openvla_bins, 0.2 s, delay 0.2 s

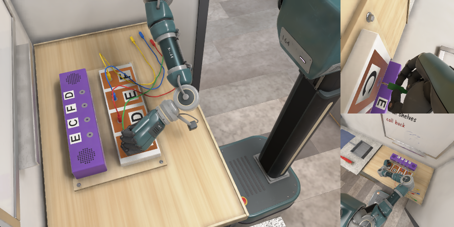R -138 74 879, -86 11 50, -22 81 -55, 1, tips 18 34 106, 19 56 108, 7 45 64, -10 42 57, -22 41 52. Base. Camera 824, -1 -58 -82

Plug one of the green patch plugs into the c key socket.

128 129 130 128 128 128 2 128 128 128 128 128 128 128 128 128 128 128 128 128 128 128 128 128 128
